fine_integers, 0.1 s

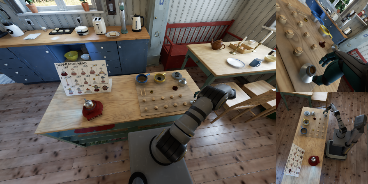R 368 -419 75, 0 0 -100, 95 32 0, 39, tips 13 13 104, 20 65 105, 5 65 105. Base. Head -8 52. Camera 14 146 725, 61 -9 -79, -15 -99 0
36845,-41903,7454,-18342,-25477,1,3865,1287,1349,10425,2006,6474,10545,530,6474,10519,0,0,0,-1477,9082

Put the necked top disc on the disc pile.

36755,-41621,6718,-18340,-25474,-3,3858,1281,1373,10425,1981,6509,10545,528,6508,10517,6,-2,-1,-1479,9080
